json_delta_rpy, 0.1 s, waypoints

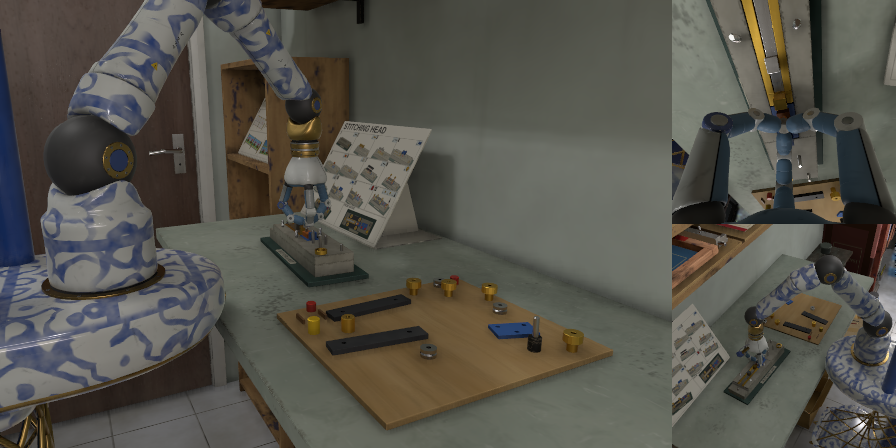R 470 246 74, 1 1 -100, 72 -69 0, 9, tips 0 -12 131, 10 6 131, -11 7 132. Base. Camera 39 -784 351, 42 87 -24, 90 -44 -1

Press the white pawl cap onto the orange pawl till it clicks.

{"arm": {"position": {"x": 0.1, "y": 0.1, "z": -5.3}, "grip": 0.00, "thumb": {"thumb_x": 0.0, "thumb_y": 5.4, "thumb_z": -3.0}, "index": {"index_x": -7.2, "index_y": -3.4, "index_z": -4.9}, "middle": {"middle_x": 6.9, "middle_y": -4.1, "middle_z": -4.9}}, "base": {"forward": -0.2, "left": -0.2, "turn_left": 0.0}}
